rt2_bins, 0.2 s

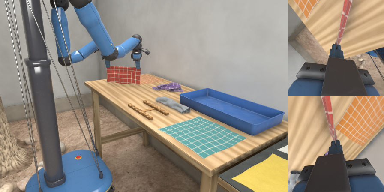R 587 76 154, 18 19 -97, 67 69 26, 3. L 412 252 153, 19 19 -96, -68 -69 -26, 3. Base. Camera -262 -1316 478, 52 79 -32, 84 -54 1

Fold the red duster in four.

0 128 128 128 128 128 128 240 128 128 128 128 128 128 241 128 128 128
